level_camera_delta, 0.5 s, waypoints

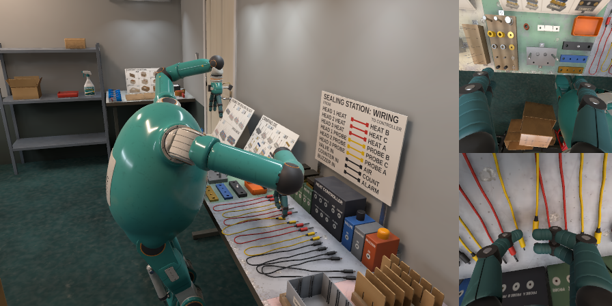R 218 690 1232, 5 100 1, -14 -1 99, 17, tips 0 -30 148, 12 4 124, -12 4 124. L -59 395 1692, 0 100 0, 31 0 -95, 126, tips 0 75 145, 12 -74 147, -12 -74 147. Base. Camera 733, 0 34 94, 100 -1 0

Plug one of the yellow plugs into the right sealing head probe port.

R500542499503514500497t500499501i500496500m500496500 L500500500 B500500500
